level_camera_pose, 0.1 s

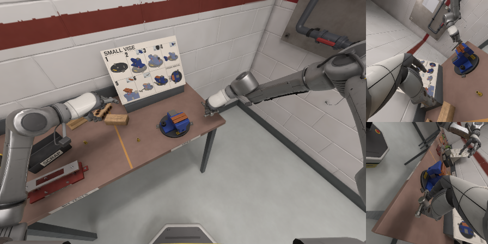R 144 582 564, -15 92 37, -91 2 -42, 7, tips 16 34 134, 17 67 136, 7 48 68, -11 47 60. L -301 436 426, 12 83 54, -67 47 -58, 55, tips 11 -2 134, 17 -100 135, 6 -47 80, -11 -43 71. Base. Camera 660, 0 76 64, 100 0 0
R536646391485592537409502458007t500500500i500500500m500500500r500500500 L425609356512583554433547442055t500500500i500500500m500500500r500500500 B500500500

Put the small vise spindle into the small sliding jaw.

R532639380488591539410507457000t504534485i506467484r500499500
